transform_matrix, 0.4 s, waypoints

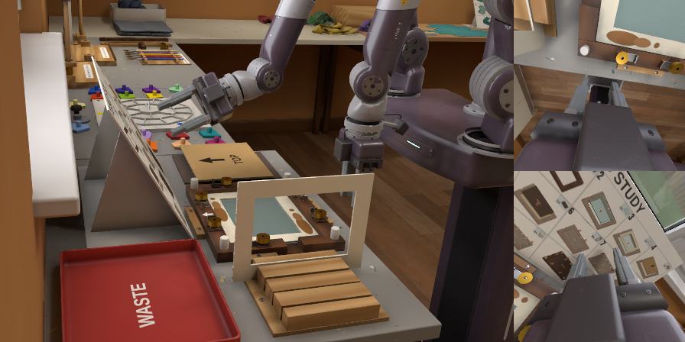R 603 -124 180, 92 12 -37, 37 -55 75, 50. L 289 109 88, 0 -1 -100, -1 -100 1, 40. Base. Camera 804 1054 549, -30 -88 -37, -95 29 6
right matrix: 0.115 0.368 0.923 0.603 0.829 -0.547 0.115 -0.124 0.547 0.752 -0.368 0.180; gripper: 0.050
left matrix: 1.000 -0.008 -0.001 0.289 -0.008 -1.000 -0.007 0.109 -0.001 0.007 -1.000 0.088; gripper: 0.040
base: 0.000 0.000 0.000

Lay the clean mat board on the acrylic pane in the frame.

right matrix: -0.428 0.074 0.901 0.633 0.886 -0.163 0.434 -0.015 0.179 0.984 0.004 0.211
left matrix: 1.000 -0.008 -0.010 0.287 -0.008 -1.000 0.000 0.123 -0.010 0.000 -1.000 0.088
